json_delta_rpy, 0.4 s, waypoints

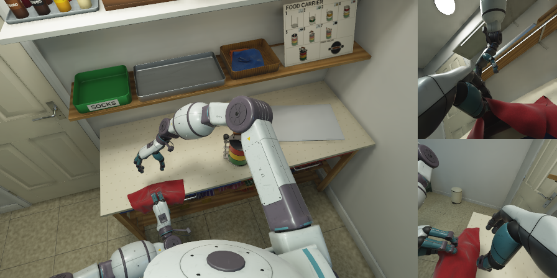R 684 172 980, -26 9 -96, 17 98 5, 77, tips 21 10 153, 30 107 155, 6 107 154. L 576 174 875, 88 15 -45, -44 -8 -89, 0, tips 21 -51 151, 30 -68 154, 6 -65 152. Base. Camera 46 22 2036, 57 -13 -81, -26 -97 -2

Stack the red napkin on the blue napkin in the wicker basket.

{"right": {"position": {"x": 0.2, "y": -0.2, "z": -0.3}, "grip": 0.65, "thumb": {"thumb_x": -0.5, "thumb_y": -0.6, "thumb_z": 0.1}, "index": {"index_x": 0.0, "index_y": 0.2, "index_z": 0.0}, "middle": {"middle_x": 0.0, "middle_y": 0.2, "middle_z": 0.0}}, "left": {"position": {"x": 19.5, "y": 8.0, "z": 122.2}, "rotation": {"roll": -1.9, "pitch": 11.0, "yaw": -1.8}, "thumb": {"thumb_x": 3.2, "thumb_y": -19.2, "thumb_z": -8.1}, "index": {"index_x": -0.6, "index_y": 15.4, "index_z": -6.2}, "middle": {"middle_x": 0.5, "middle_y": 3.3, "middle_z": -1.3}}}
